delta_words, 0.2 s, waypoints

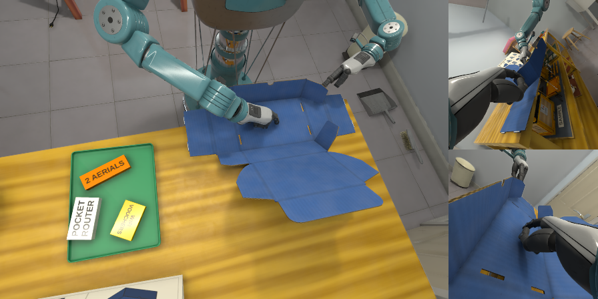R 183 632 296, 20 98 0, 98 -20 -3, 0, tips 33 78 95, 29 110 121, 6 41 64. L 438 601 435, -28 87 -41, 72 47 52, 0, tips 33 -78 95, 29 -109 122, 6 -40 64. Base. Camera 1449, 12 94 32, 99 -12 0

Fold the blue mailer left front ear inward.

R left 2 down 8 away 2 tipleft 2t500500500i500490503m500500500 L left 33 up 9 near 27 tipnear 1t500500500i500499500m500500500 B500500500
